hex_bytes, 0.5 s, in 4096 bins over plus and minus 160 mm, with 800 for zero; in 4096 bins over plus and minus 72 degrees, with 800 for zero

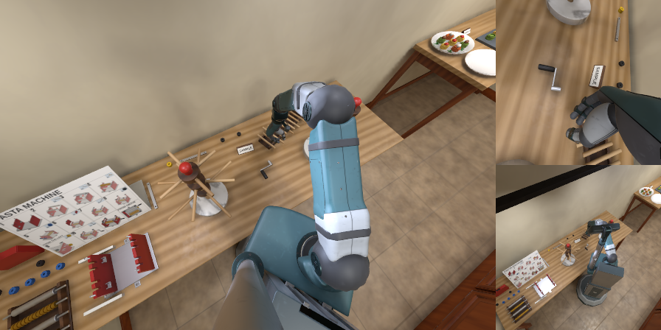R 172 756 507, 60 80 -5, -80 60 6, 16, tips 15 31 124, 24 62 125, 6 62 125. Base. Camera 1737, 0 90 43, 100 0 0

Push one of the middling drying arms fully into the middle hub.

6B3ABB81C8035B6503D4C800800800800800800800800800800800800
